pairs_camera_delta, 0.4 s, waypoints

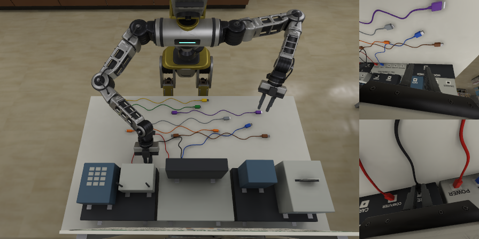R -152 220 1041, 2 87 50, 100 -1 -1, 12. L 401 -56 1010, -20 85 48, 93 32 -17, 28. Base. Camera 1864, -1 -44 -90

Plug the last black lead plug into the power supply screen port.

R: position x=-1 y=-1 z=+0 rotation rx=-0.1 ry=+0.1 rz=+0.2 grip=-12 | L: position x=+0 y=+0 z=+0 | base forward=+0 left=+0 turn_left=+0.0
